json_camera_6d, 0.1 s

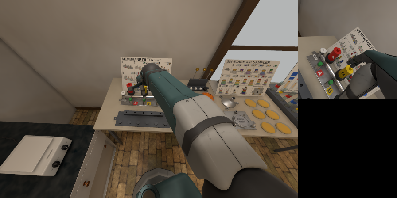R -41 -53 596, 0 60 80, -31 -76 57, 96, tips 15 -12 123, 24 106 124, 6 106 125. Base. Head 71 52. Camera 693, 0 -61 -79
{"arm": {"position": [-0.041, -0.053, 0.596], "rotation": [-0.952, 0.242, -0.187, -0.306, -0.761, 0.572], "gripper": 0.096, "thumb": [0.015, -0.012, 0.123], "index": [0.024, 0.106, 0.124], "middle": [0.006, 0.106, 0.125]}, "base": [0.000, 0.000, 0.000], "head": [1.239, 0.914]}

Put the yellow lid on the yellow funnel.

{"arm": {"position": [-0.042, -0.038, 0.598], "rotation": [-0.949, 0.249, -0.195, -0.316, -0.752, 0.578], "gripper": 0.096, "thumb": [0.015, -0.013, 0.123], "index": [0.024, 0.106, 0.124], "middle": [0.006, 0.107, 0.125]}, "base": [0.000, 0.000, 0.000], "head": [1.238, 0.914]}
